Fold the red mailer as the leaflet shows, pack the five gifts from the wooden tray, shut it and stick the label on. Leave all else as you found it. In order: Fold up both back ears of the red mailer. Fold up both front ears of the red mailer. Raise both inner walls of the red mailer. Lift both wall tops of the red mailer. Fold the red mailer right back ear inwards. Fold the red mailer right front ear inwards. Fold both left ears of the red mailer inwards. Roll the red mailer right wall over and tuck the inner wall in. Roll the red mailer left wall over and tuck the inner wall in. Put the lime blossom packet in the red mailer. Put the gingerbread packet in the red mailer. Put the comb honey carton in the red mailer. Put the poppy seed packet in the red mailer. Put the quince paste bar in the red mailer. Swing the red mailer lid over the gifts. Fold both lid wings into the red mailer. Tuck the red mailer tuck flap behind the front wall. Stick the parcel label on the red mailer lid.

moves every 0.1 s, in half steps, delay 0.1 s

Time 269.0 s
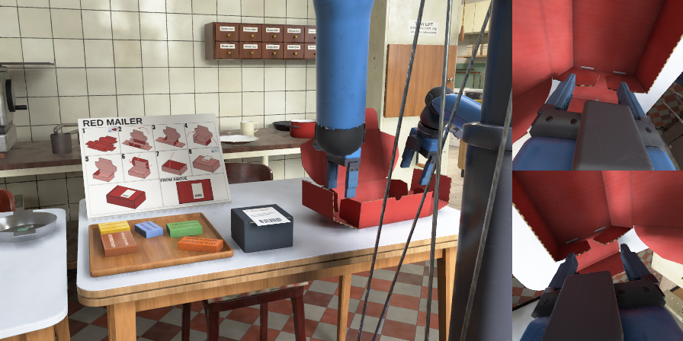C513 R614577572488595529471468590082e638536477 L556586552498600504536504407080e538534473

R551466515467538519500
R555486516475548526500
R552496516478550526500
R544500517478550526500
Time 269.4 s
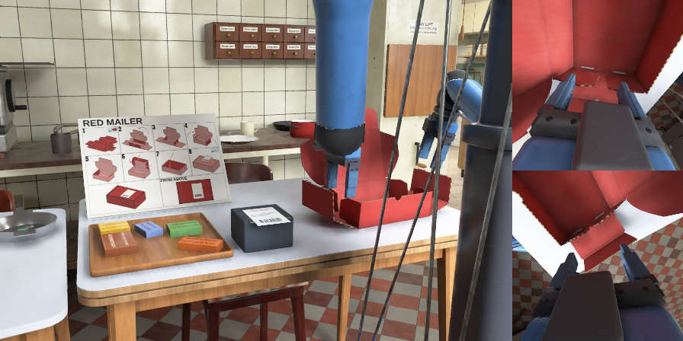C513 R625570574478597512503488599082e637535489 L556586552498600504536504407080e538534473

R534502519475550526500
R524504521472548523500
R517506523467546522500
R511508523465546522500
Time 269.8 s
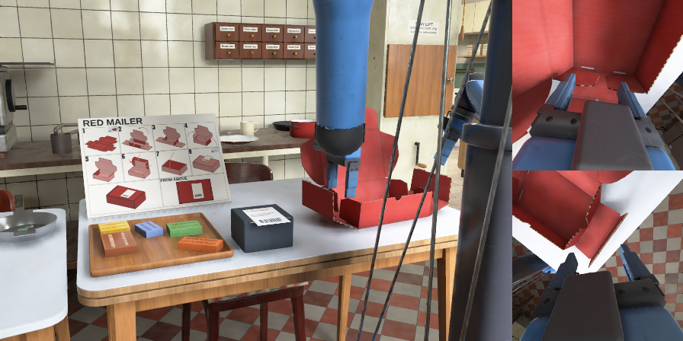C513 R633570576463593505540511591082e640534497 L556586552498600504536504407080e538533473

R507510525465546522500
R502512525464544519500
R499512526463544521500
R497512527462544522500
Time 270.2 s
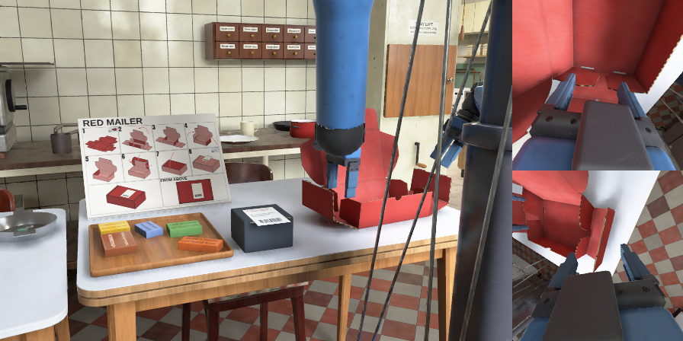C513 R634572581447585496563542565082e644532506 L556586552498600504536504407080e538533473

R498514530463542521500
R496520531469536518500
R492526530479524511500
R493522523490512505500
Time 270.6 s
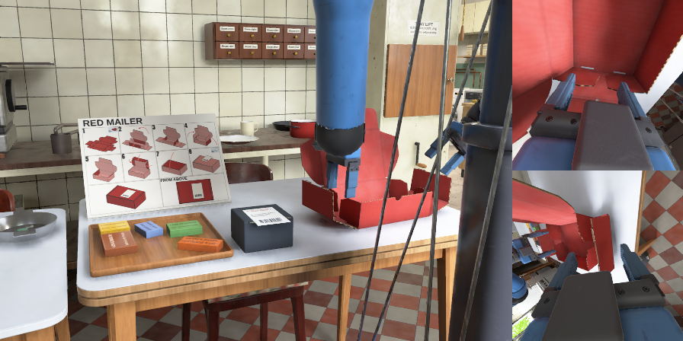C513 R634575586433574494569565531082e649528514 L556586552498600504536504407080e538533473

R495514512
hold
R498504506
hold
